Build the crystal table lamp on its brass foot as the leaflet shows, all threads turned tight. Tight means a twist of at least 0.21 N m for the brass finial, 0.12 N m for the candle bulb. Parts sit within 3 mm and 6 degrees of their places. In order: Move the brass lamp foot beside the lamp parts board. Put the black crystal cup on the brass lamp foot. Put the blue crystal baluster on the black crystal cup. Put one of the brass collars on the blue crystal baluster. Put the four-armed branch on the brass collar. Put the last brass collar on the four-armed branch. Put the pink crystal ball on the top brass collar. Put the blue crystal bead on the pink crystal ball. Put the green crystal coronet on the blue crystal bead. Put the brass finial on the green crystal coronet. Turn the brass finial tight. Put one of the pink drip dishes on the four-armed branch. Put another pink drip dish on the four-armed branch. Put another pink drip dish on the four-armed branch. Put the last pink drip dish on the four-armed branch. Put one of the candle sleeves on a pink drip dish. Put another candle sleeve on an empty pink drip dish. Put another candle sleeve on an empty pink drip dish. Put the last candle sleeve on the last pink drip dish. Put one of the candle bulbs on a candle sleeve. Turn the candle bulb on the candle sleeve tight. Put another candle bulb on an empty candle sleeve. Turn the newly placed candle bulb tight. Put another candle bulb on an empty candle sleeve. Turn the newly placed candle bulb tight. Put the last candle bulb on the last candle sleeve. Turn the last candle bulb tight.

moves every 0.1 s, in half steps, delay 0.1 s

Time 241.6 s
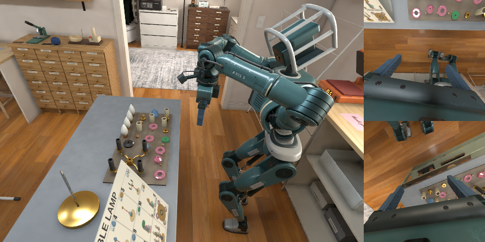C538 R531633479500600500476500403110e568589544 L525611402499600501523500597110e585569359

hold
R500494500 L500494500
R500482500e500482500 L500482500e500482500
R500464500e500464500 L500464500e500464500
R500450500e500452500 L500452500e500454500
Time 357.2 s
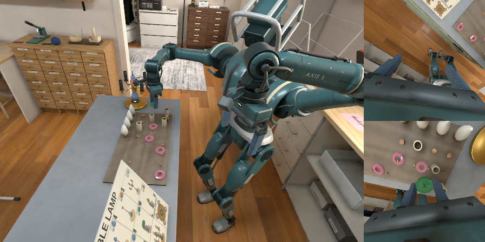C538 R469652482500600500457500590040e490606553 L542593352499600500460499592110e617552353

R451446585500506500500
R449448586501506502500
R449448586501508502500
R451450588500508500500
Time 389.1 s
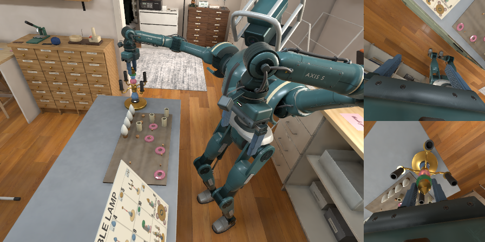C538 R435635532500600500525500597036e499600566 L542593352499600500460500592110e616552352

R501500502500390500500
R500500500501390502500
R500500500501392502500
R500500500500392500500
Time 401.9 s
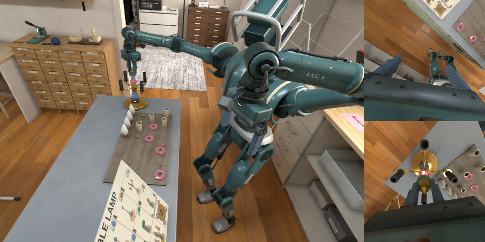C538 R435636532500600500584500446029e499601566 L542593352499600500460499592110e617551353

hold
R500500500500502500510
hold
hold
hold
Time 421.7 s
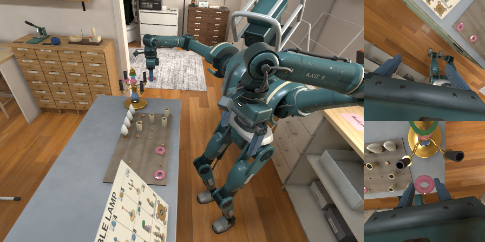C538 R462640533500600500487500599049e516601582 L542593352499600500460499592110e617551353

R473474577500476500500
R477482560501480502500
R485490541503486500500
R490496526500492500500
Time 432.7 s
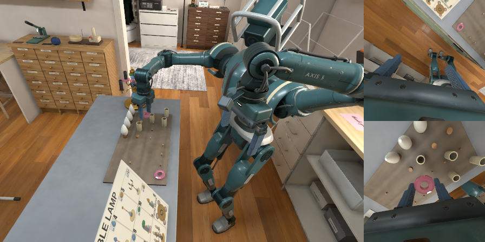C538 R459657466500600500545500589048e484610536 L542593352499600500460499592110e617552353

R445460587500464500500
R445460587500464500500
R447460586501466502500
R447460586501464502500e514476535
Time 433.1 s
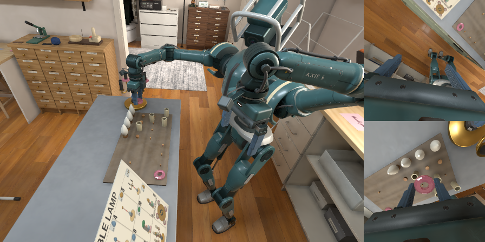C538 R448649484500600500521500598048e487606547 L542593352499600500460499592110e617552353

R445462584500464500500e513476531
R445464584500462500500e510476525
R448466582501462502500
R449464579501466502500
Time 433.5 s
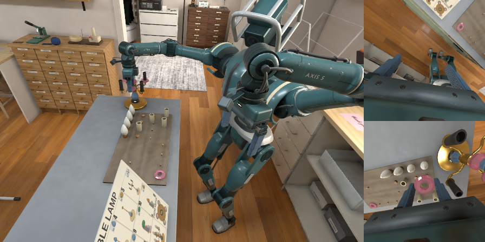C538 R436641502500600500494500600048e490601552 L542593352499600500460499592110e617552353

R452468576500470500500
R460476564500474500500
R468482550501478502500
R478490533501486502500
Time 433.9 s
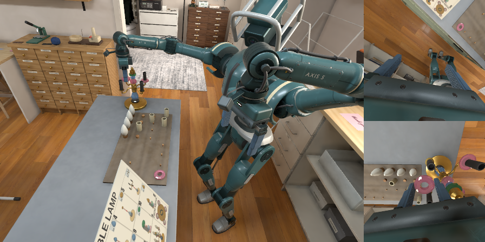C538 R428636516501600500475500597048e490599553 L542593352499600500460500592110e617551353

R485494520501492502500
R492500509500496500500
R497500503500498500500
hold
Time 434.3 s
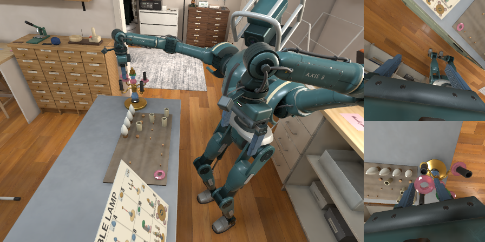C538 R426635518500600500471500596048e490598552 L542593352499600500460499592110e617551353

R502500499
R500500500
R493504498
R485508497
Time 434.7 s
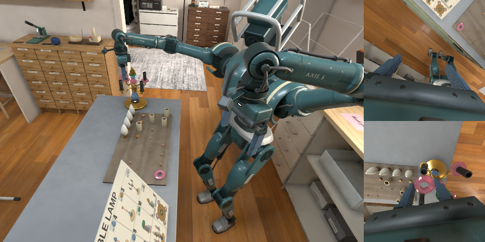C538 R425635518500600500472500596048e490598552 L542593352499600500460499592110e617551353

R476514496
R471518496
R478520495
R489520496
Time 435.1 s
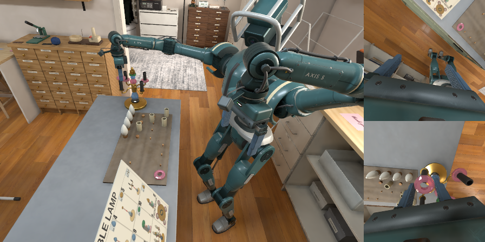C538 R420639517501600500471500596048e487599547 L542593352499600500460499592110e617551353

R497518500
R498514501
R500508500
hold
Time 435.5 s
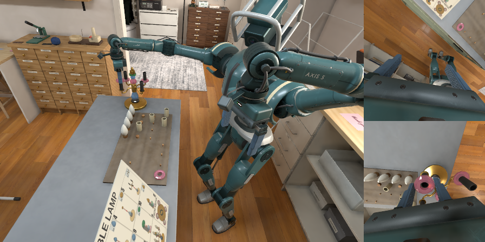C538 R420642517500600500471500596048e487600547 L542593352499600500460499592110e617551353

hold
hold
R500508500
R500520500
R500536500
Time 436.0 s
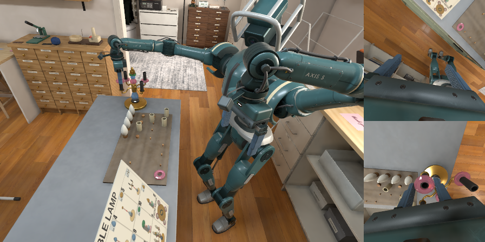C538 R420644517500600500471500596048e487601547 L542593352499600500460499592110e617551353

R500548500
R500548500
R500540500
R500528500
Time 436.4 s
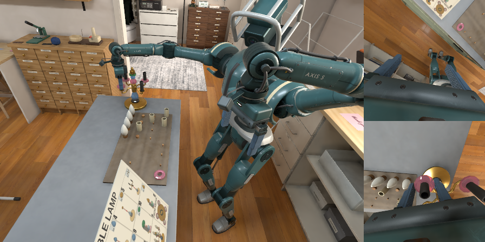C538 R420653517500600500471500596048e488605548 L542593352499600500460499592110e617551353

R500518500
R500510500
hold
hold
hold
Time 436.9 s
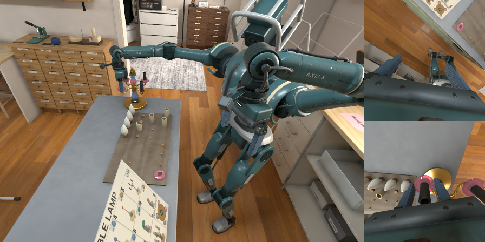C538 R420656517500600500471500596048e488605548 L542593352499600500460499592110e617551353

R500502500500500500511
hold
hold
hold
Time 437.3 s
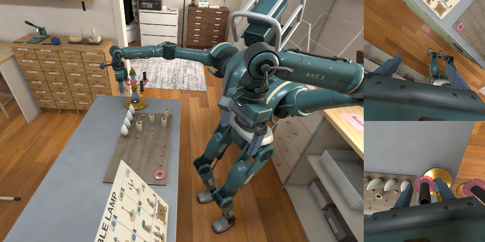C538 R420656517500600500471500596059e488606548 L542593352499600500460499592110e617551353

R500494500
R500488500
R500472500
R500454500
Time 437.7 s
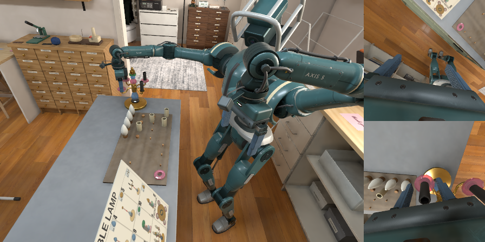C538 R420653517500600500471500596059e488605548 L542593352499600500460499592110e617551353

R504436492500498500500
R510422481500494500500
R522428461498486501500
R533452436498476504500
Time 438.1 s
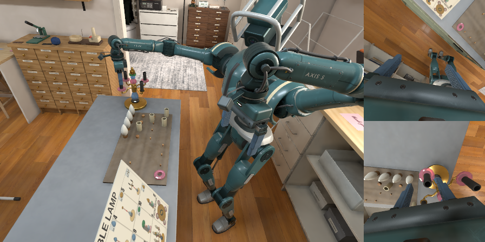C538 R422639513499600499467500594059e487599547 L542593352499600500460499592110e617551353

R542478416498470504500
R547494404498466504500
R550508401498464504500
R552518403497466505500
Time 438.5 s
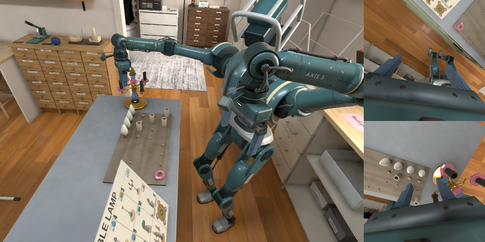C538 R431636494496600498445500584059e487600545 L542593352499600500460499592110e616551353

R549526405495466504500
R547528404495466504500
R549530402495464504503e488512463
R550532404495464504500e488512461
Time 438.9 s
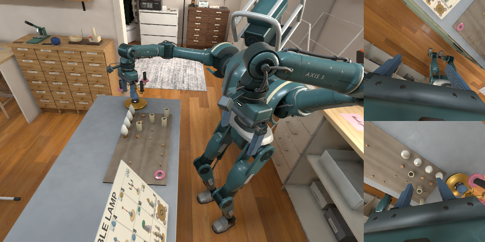C538 R442642474494600494426500568062e484603539 L542593352499600500460500592110e617551353

R549532405494466502500e490512459
R549534405494468502500
R549532405494468502500
R549534405494468502500
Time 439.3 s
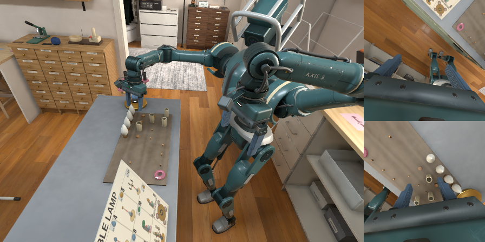C538 R452649454494599489412500548062e482606529 L542593352499600500460500592110e617551353

R549534405494466502500
R548536408494466502500
R550538407494466502500
R548538408494466502500
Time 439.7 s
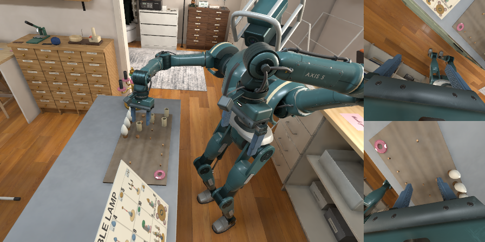C538 R462657434496599484403500525062e482610516 L542593352499600500460500592110e617551353

R549538405493466501500
R548540408494468499500
R548542408494468499500
R548542408493468501500
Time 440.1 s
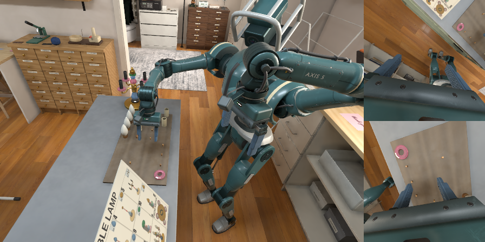C538 R473665414500598479400501500062e484614500 L542593352499600500460500592110e617551353

R548544411493468501500
R546544418494470499500
R539540428494474499500
R531536440496480501500
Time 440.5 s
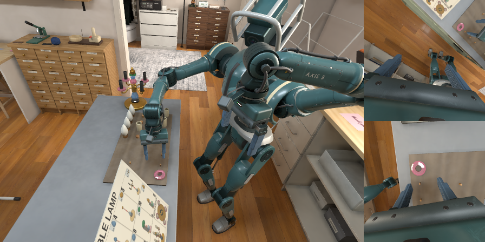C538 R482674397506597476402501479062e490619484 L542593352499600500460500592110e617551353

R521526459497486500500
R514518476497492500500
R507510486
R502506496500498500500
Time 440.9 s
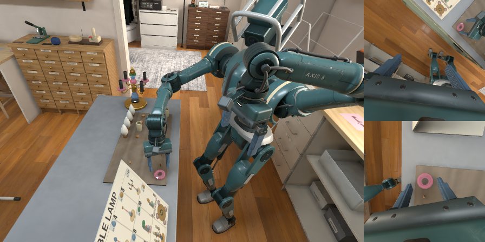C538 R486678391507597475404500472062e494621478 L542593352499600500460500592110e617551353

hold
R500500500500500500500
hold
R500502500
R500508500
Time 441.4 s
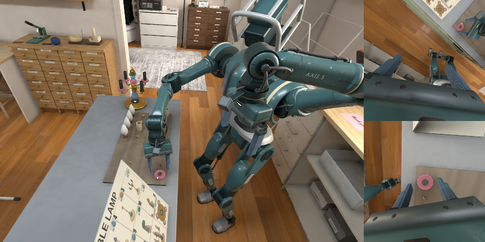C538 R486679391507597475404500471062e494621478 L542593352499600500460499592110e617551353

R500518500
R500528500
R500534500
R500534500
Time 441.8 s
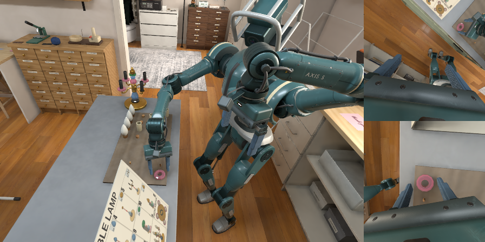C538 R486684391508597475404500471062e495623477 L542593352499600500460499592110e617551353

R500526500
R500520500
R500512500
hold
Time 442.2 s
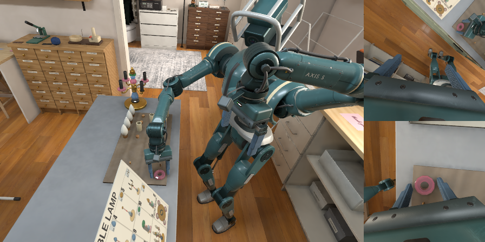C538 R486689391508597475404500471062e496625477 L542593352499600500460499592110e617551353

hold
R500500500500500500460
R500500500500500500460
R500500500500500500460
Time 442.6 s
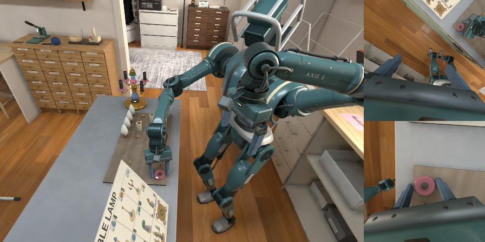C538 R486689391507597475404500471049e496625477 L542593352499600500460499592110e617551353

R500500500500500500460
R500500500500500500490
R500500500500500500490
R500500500500500500490
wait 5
R500492500
R500480500
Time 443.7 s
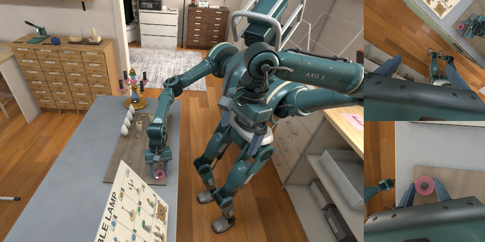C538 R486688391508597475404500471047e496625477 L542593352499600500460499592110e617551353

R500462500
R498450504
R494438521500504500500
R490432542500508500500
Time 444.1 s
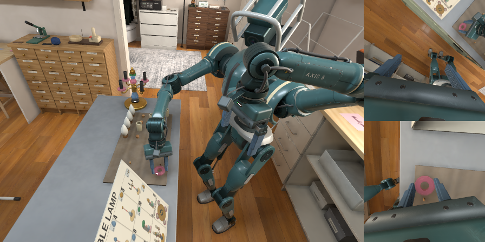C538 R485678392507597475404500472047e493621480 L542593352499600500460499592110e617551353

R485444570500516500500
R480456589502522499500
R475466599502524499500
R475466601502524499500
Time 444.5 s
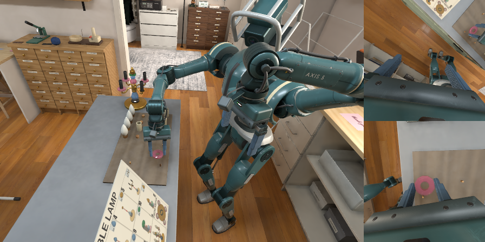C538 R481668409503597474401499486047e485617498 L542593352499600500460499592110e617551353

R476466603500522500500
R478466602502522499500
R476468603502524499500
R476466603502524499500
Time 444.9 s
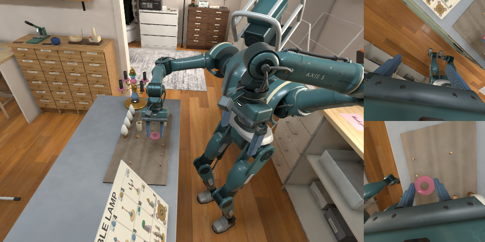C538 R476661430499597474400500503047e482614519 L542593352499600500460499592110e617551353

R476466603500524500500
R476466603500524500500
R476468603502524499500
R476468603502524499500
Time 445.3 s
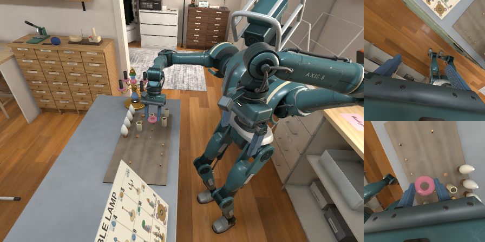C538 R471653452494597474402500520047e485611539 L542593352499600500460499592110e617551353

R476468600502524499500
R476468600500524500500
R476468600500524500500
R476466603500524500500
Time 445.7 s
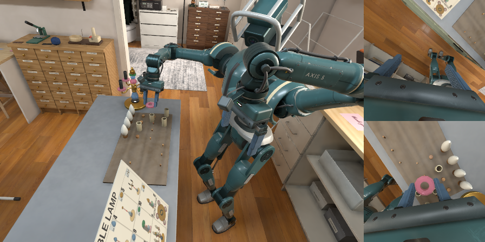C538 R466647473490596476407500537047e493607557 L542593352499600500460499592110e617551353

R478466602502522499500
R476466603502522499490
R475468601500524500490
R476472603500524500490
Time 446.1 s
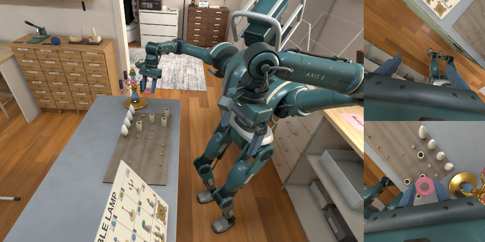C538 R461639497486596478416500554045e504604571 L542593352499600500460499592110e617551353

R476476600500524500500
R479480593502522499500
R481486578502518499500
R486492561500514500500
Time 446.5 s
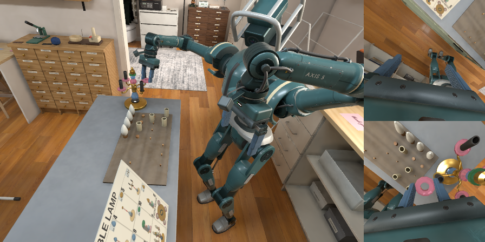C538 R457635514483597480424500565045e513602580 L542593352499600500460499592110e617551353

R490498542500510500500
R493498526
R497500513
hold
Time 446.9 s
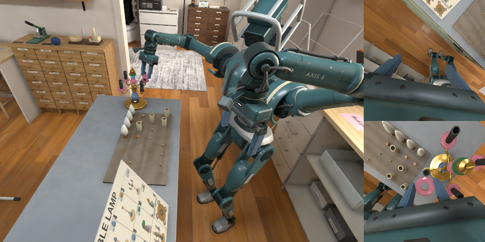C538 R456635521483597481427500568045e517601582 L542593352499600500460499592110e617551353

R500500500
R500500500500502500500
hold
hold
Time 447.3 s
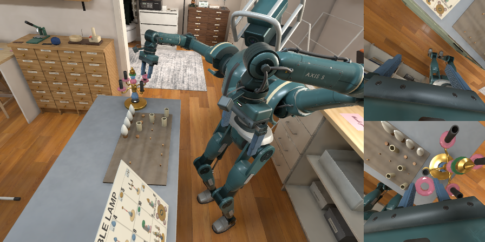C538 R456635521482597481428500569045e517601582 L542593352499600500460499592110e617551353

R495500497
R488502492
R480506485
R472510482
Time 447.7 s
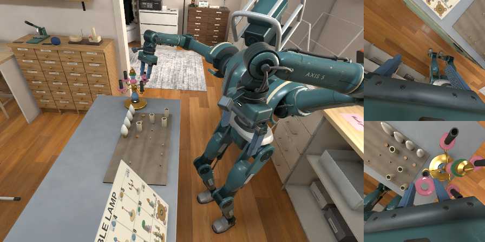C538 R453635519483597481428500569045e515601580 L542593352499600500460499592110e617551353

R472512482
R477514485
R488516492
R495516497
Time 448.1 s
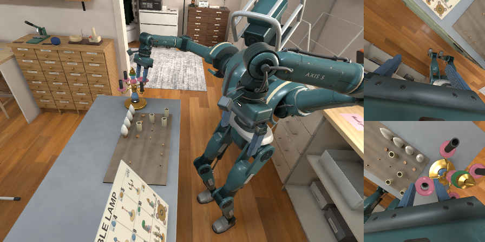C538 R449638516483597481427500569045e510603577 L542593352499600500460499592110e617551353

R500514500
R500512500
hold
R500502500
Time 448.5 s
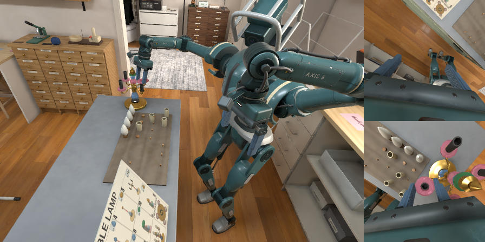C538 R449641516482597481428500569045e511603577 L542593352499600500460499592110e617551353

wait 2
R500508500
R500520500
R500538500
R500548500
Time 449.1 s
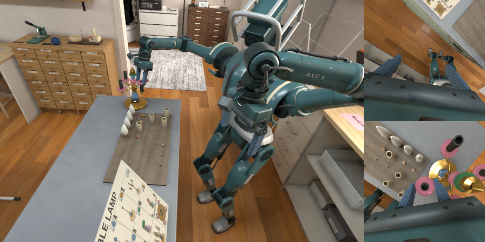C538 R449644516482597481428500569045e511604578 L542593352499600500460499592110e617551353

R500548500
R500538500
R500528500
R500518500
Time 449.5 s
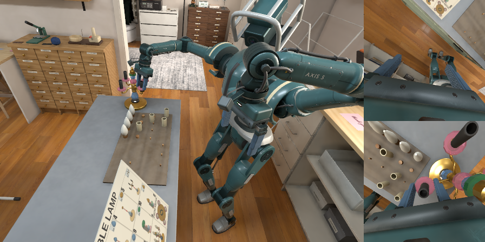C538 R449653516482597481427500569045e512605578 L542593352499600500460499592110e617551353

R500510500
hold
hold
R500500500500500500514
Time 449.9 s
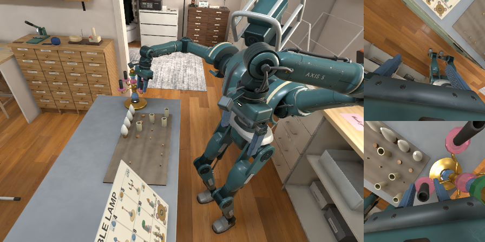C538 R449655516482597481427500569045e512605578 L542593352499600500460499592110e617551353

hold
hold
hold
hold
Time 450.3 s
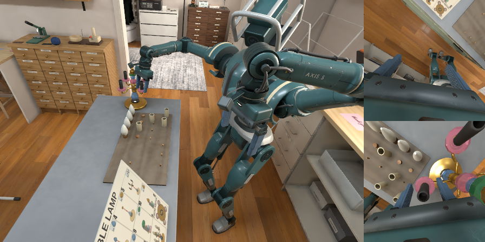C538 R449655516482597481427500569059e512605578 L542593352499600500460499592110e617551353

R500494500
R500484500
R499468498
R499456496500498500497
R495460481503492497500e475492482
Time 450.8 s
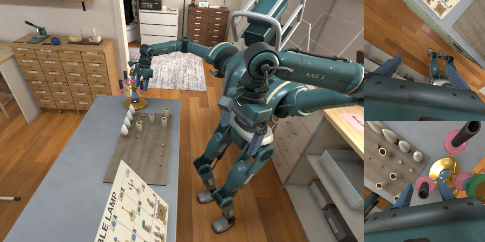C538 R449650516482597481427500569058e512605578 L542593352499600500460499592110e617551353

R489474465506484495494e460494468
R492498452511476494500
R502522449514470491497
R518540443514468491500
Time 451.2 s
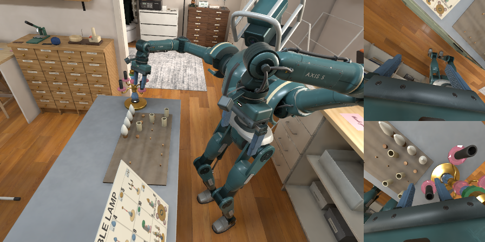C538 R447647508488598484419500558047e503605570 L542593352499600500460500592110e617551353

R530552442514468491496
R545562442513470494500
R552566447513472494500
R555564454512476495500
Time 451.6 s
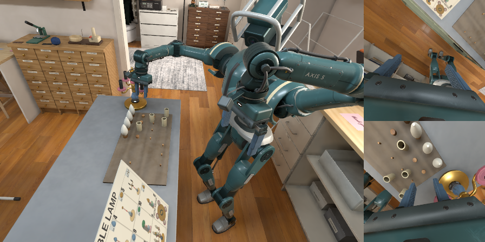C538 R454658496496600493408500539043e496609562 L542593352499600500460500592110e617551353

R551560461510480497500
R543552470506484498500
R533542478503488497497
R523528486502494499500
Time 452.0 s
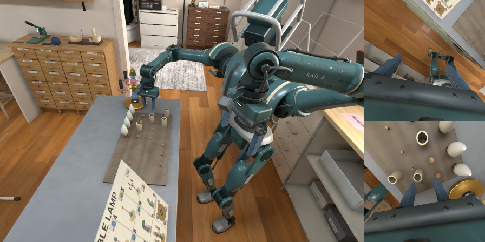C538 R464670489500600499403500525043e494613558 L542593352499600500460499592110e617551353

R514516491
R506508498502498499500
R503504500
R500500500500500500500
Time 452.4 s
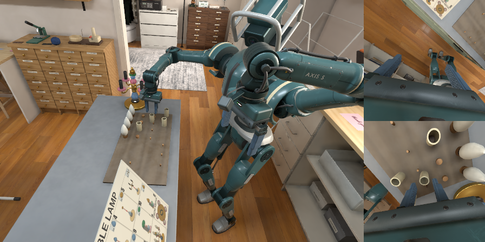C538 R467673487500600500403500523040e494614557 L542593352499600500460499592110e617551353

R500500500
hold
R500506500
R500516500
R500530500
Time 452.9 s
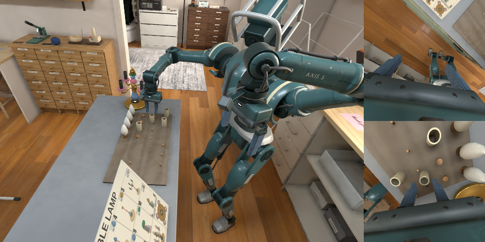C538 R467674487500600500403500523040e494615557 L542593352499600500460499592110e617551353

R499540498
R499540498
R499536498
R499526498
